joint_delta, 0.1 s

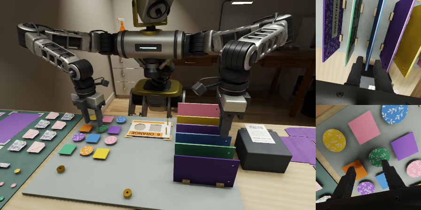R joints 110 46 -117 120 96 -72 -97, 372 -171 49, 0 1 -100, 22 98 1, 52. L joints 118 53 -117 94 -74 85 -51, 466 289 130, 0 0 -100, -100 -4 0, 22. Torso joints 327. Base. Camera 896 184 445, -85 -16 -49, -17 98 -2

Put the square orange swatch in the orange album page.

R505541485498489495365500 L500500500500500500500500 B500500500
